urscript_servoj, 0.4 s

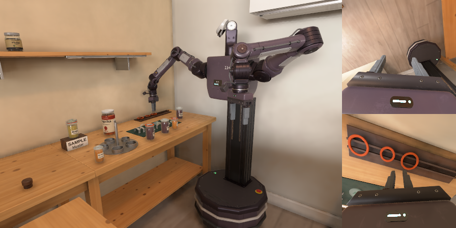R joints 24 120 -84 86 -34 30 137, 127 -706 70, 0 1 -100, -89 -46 0, 20. L joints 138 53 -132 110 -79 25 117, 447 287 234, -1 0 -100, -38 -93 0, 73. Torso joints 617. Base. Camera 1263 727 494, -66 -71 -25, -72 69 -3
servoj([0.4219, 2.0914, -1.4747, 1.5039, -0.5920, 0.5316, 2.3898]) # right
rq_move(209) # right
servoj([2.4063, 0.9182, -2.3115, 1.9277, -1.3828, 0.4303, 2.0483]) # left
rq_move(86) # left
set_torso([0.617])
set_base([0.000, 0.000, 0.0000])

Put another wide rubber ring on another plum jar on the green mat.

servoj([0.4633, 2.0197, -1.6192, 1.2949, -0.5334, 0.6406, 2.4125]) # right
servoj([2.4053, 0.9183, -2.3126, 1.9259, -1.3824, 0.4296, 2.0463]) # left
set_base([0.000, 0.000, -0.0001])
